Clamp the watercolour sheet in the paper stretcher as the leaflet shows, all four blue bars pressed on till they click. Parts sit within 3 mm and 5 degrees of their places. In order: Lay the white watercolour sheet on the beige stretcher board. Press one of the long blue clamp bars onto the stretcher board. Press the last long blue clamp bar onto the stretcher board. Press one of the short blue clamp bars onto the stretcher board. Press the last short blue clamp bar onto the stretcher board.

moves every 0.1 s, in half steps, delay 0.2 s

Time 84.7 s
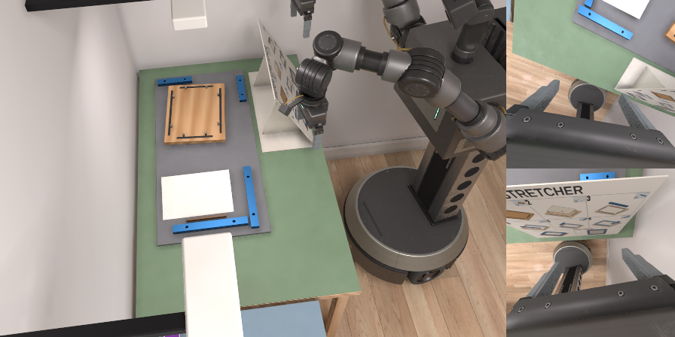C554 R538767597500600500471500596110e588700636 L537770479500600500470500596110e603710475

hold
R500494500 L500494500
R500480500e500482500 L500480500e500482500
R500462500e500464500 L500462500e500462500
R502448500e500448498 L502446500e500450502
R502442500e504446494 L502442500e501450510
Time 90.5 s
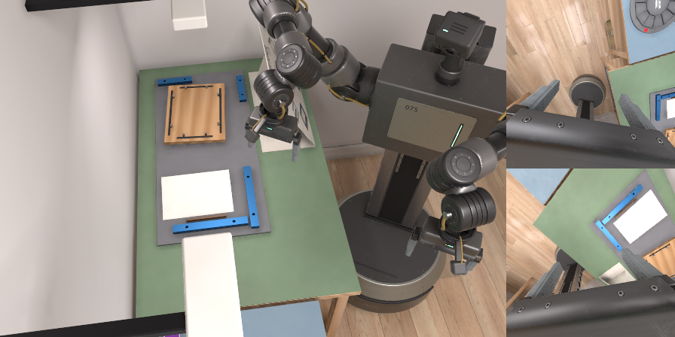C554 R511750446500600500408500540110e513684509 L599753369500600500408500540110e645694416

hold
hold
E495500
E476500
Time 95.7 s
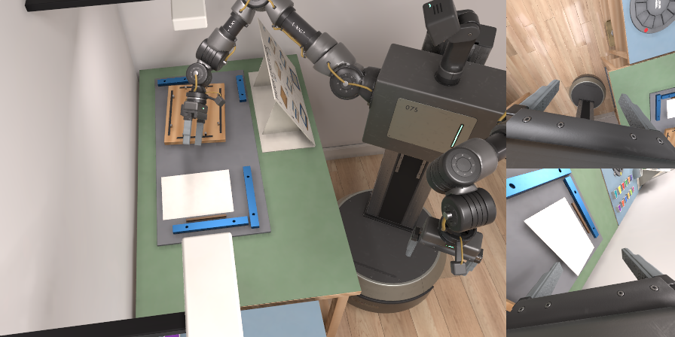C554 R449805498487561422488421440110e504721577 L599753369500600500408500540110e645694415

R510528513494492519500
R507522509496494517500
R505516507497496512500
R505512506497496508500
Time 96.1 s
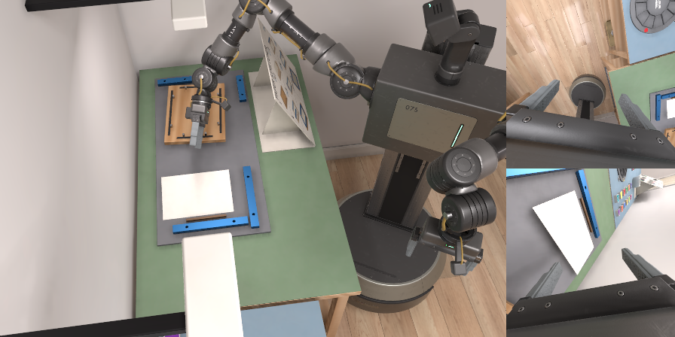C554 R451811501484555418502417444110e503726579 L599753369500600500408500540110e645694415

hold
hold
R500500500
hold
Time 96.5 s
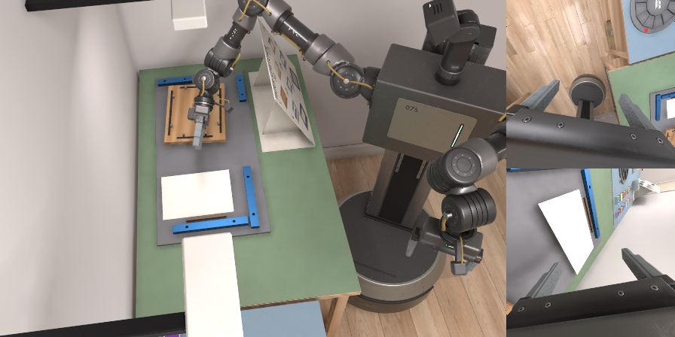C554 R451812501483553417506417445110e503728579 L599753369500600500408500540110e645694415

hold
R500510502500500502493
R502518502500500502472
R502518500
R500510500500500500466
R500508500
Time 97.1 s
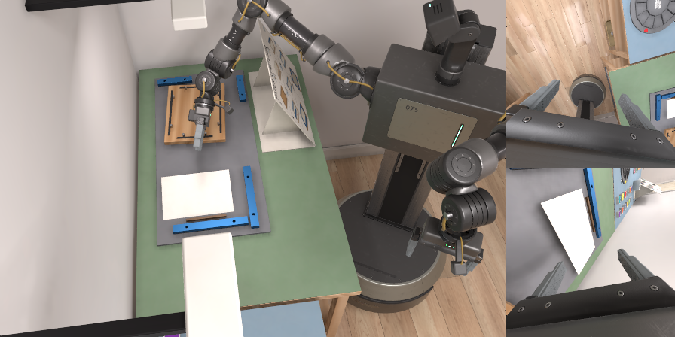C554 R451815501483553417507417445082e502729579 L599753369500600500408500540110e645694415

R500508500500500500486
R502516498
R502526498
R501544492
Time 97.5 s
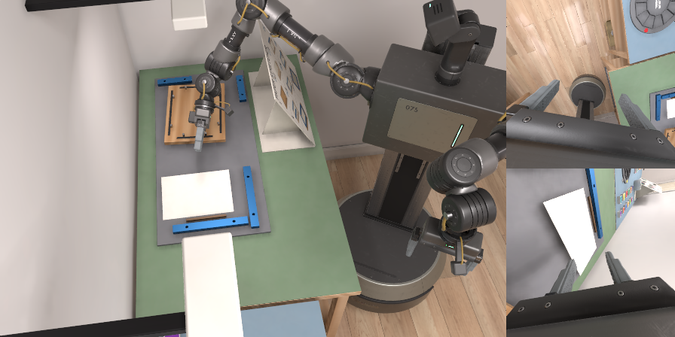C554 R451817501483553417507417445054e501730578 L599753369500600500408500540110e645694415

R500558486
R502560482
R502548486
R501532492
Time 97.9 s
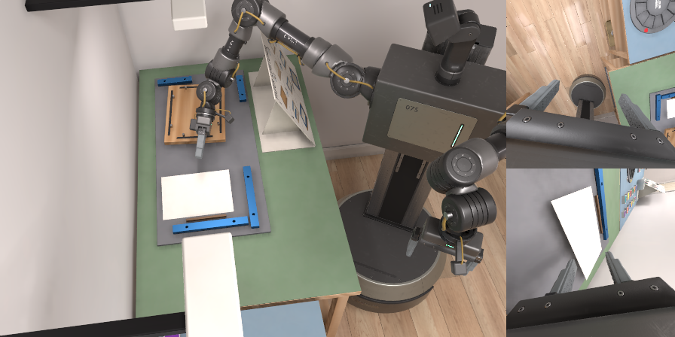C554 R451827499483553417507417445054e496737576 L599753369500600500408500540110e645694415

R502516496
R502506498
hold
hold
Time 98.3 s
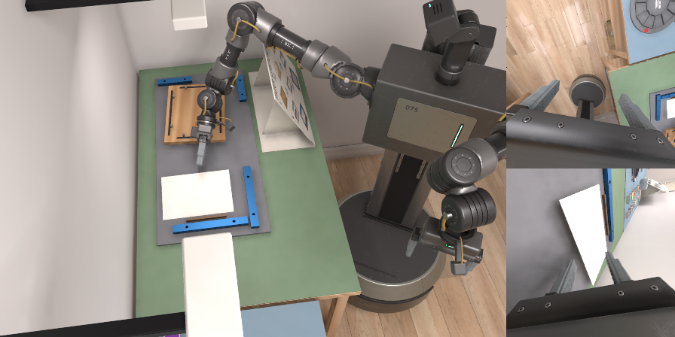C554 R452831498483553417507417445054e494741574 L599753369500600500408500540110e645694415

R502500498
R502502496
R503504494
R503504492
R503504490
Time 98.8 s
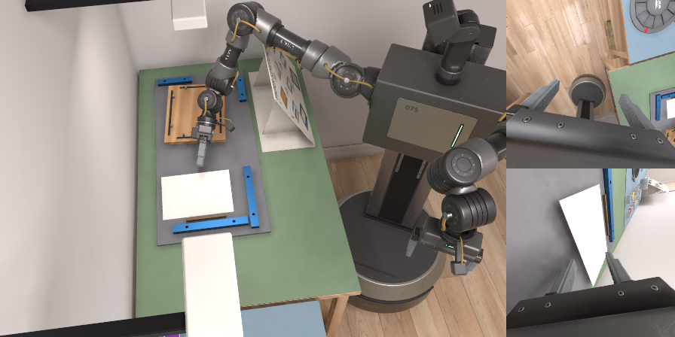C554 R452832497483553417507417445054e494741574 L599753369500600500408500540110e645694415

R503504490
R505504491
R503504492
R503506492
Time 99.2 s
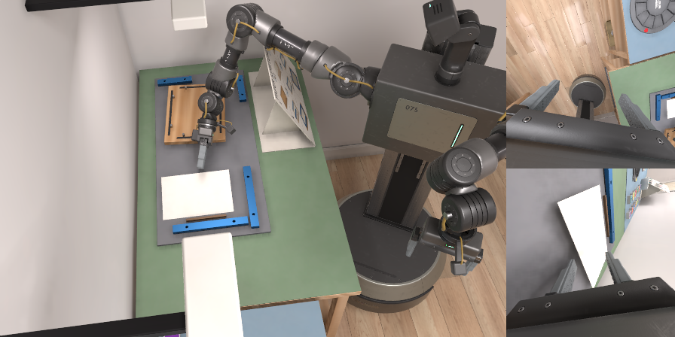C554 R452833495483553417507417445054e493742573 L599753369500600500408500540110e645694415

R501506490
R501506490
R501506490
R503506490
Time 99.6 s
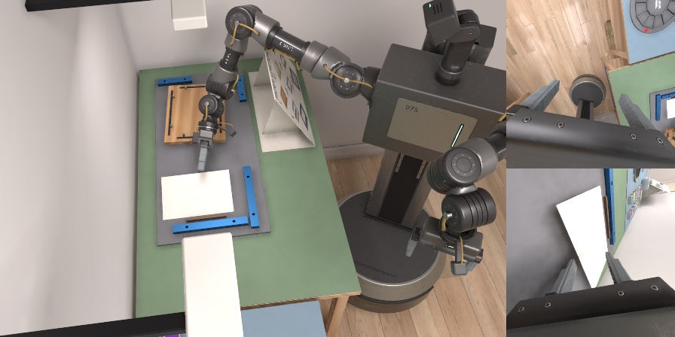C554 R453834493483553417507417445054e492743572 L599753369500600500408500540110e645694415

R503506490
R501506490
R501506492
R500500500
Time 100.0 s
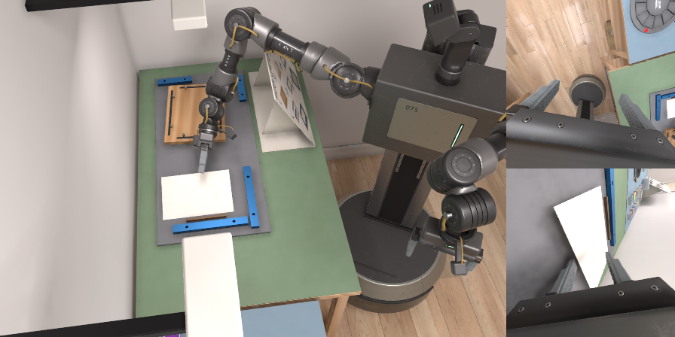C554 R453835492483553417507417445054e492744571 L599753369500600500408500540110e645694415

hold
hold
hold
hold
